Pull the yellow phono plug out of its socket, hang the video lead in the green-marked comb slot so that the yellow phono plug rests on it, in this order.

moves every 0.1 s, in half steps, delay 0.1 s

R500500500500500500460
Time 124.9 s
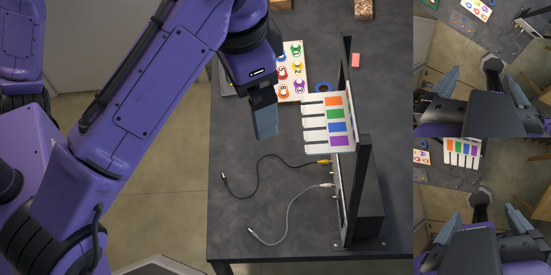C556 R495630344500600500532500405094e439616295 L471633449500600500532500405094e402621427

R500512506502502499460
R497534515503504497460
R495564528505508493470
R494588539508510491500
R493604545508512488500e482490466
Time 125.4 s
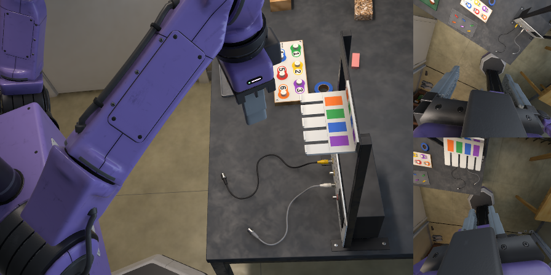C556 R494638347502600502529501404028e437615293 L471633449500600500532500405094e402621427

R493612548508512488500e505498459
R493616550508512488500e527508457
R494618552511514488500e542514463
R492616553511514488500e550522469
R491616552511514488500e545520486
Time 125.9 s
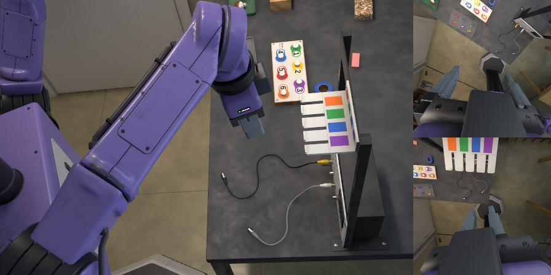C556 R493666359513599508519505402028e441616284 L471633449500600500532500405094e402621427

R490614553511514488500e528514505
R491616552511514488500e512506524
R491616552511514488500e504504539
R491616552510514487500e501504551
R493616550510512487500
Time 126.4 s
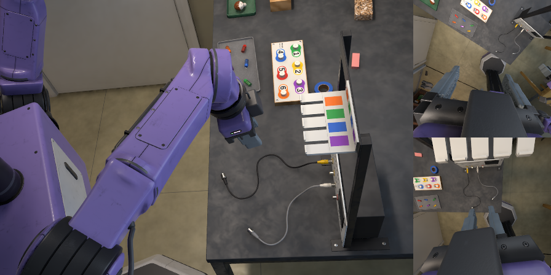C556 R491690370522597512510510401028e445618287 L470633449500600500532500405094e402621427

R497616549509512489500
R504618549509512489500
R511616548509512489500
R519616547508512491500e506536591
R529614547506510492500
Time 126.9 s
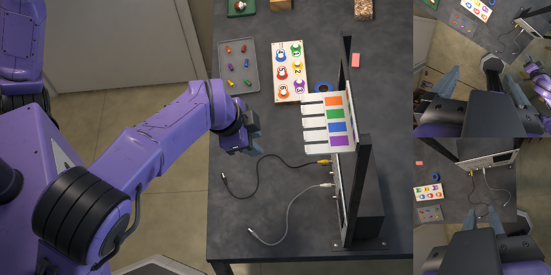C556 R492716381532593516502516401028e445621305 L471633449500600500532500405094e402621427

R539614546508508494500
R547612541505506493500e538572573
R555608540506506495500e561584551
R561604538e577598532
R571602535505504496500e580608521
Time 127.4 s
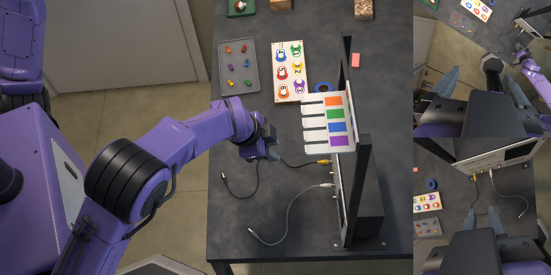C556 R501741391537591517497520402028e452635322 L470633449500600500532500405094e402621427

R578598531e569614520
R583594530e555618522
R581590528e542622519
R572578526e528614518
R558562519
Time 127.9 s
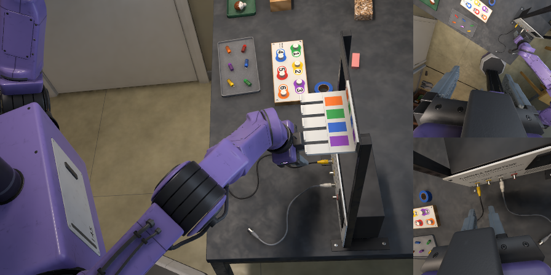C556 R520764399538591518496521402028e468666327 L471633449500600500532500405094e402621427

R539540512
R519520505
hold
hold
hold
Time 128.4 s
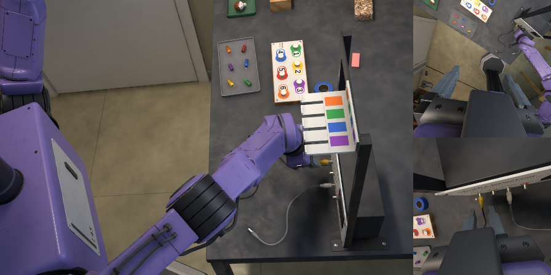C556 R525769400538591518496521402028e469674329 L471633449500600500532500405094e402621427

R503502500
R514516504
R524530506
R530540508
R530540508
R526536507
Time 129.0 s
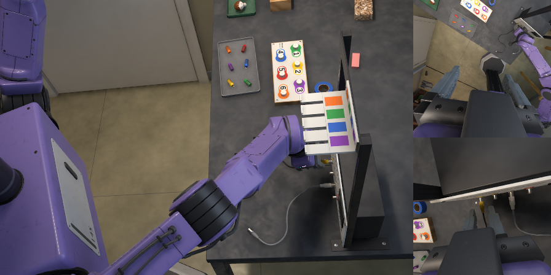C556 R529775402538591518496521402028e468685330 L471633449500600500532500405094e402621427

R519528505
R511518501
hold
hold
hold
